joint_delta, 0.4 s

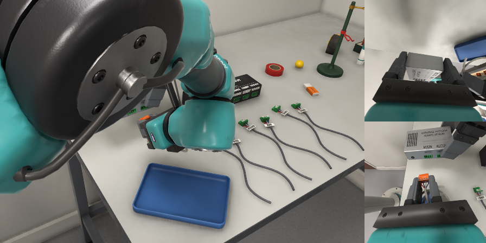R joints -6 47 88 52 50 61, 655 -34 133, 6 85 -52, 100 -5 3, 19. L joints -17 64 55 -15 88 14, 733 80 127, -35 6 -94, -18 -98 0, 75. Camera 293 -460 574, 58 54 -61, 70 -71 5

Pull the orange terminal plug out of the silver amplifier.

R494493486316531547482 L510569436475494441490
